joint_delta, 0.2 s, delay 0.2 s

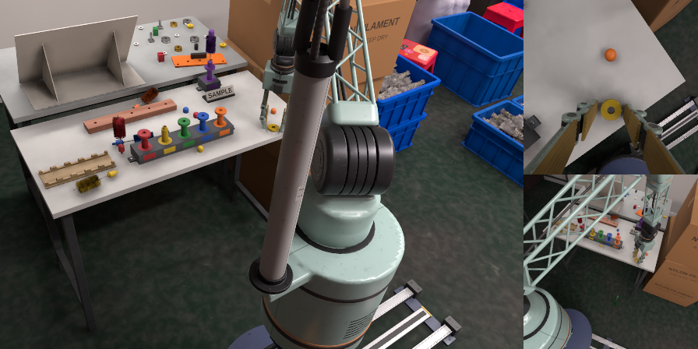R joints 29 57 106 0 17 16, 690 -363 786, 0 0 -100, -71 -71 0, 55. Torso joints 220. Base. Camera -435 635 1858, 56 -49 -67, -57 -81 11

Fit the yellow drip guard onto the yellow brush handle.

R500500500500500500481 B500500500
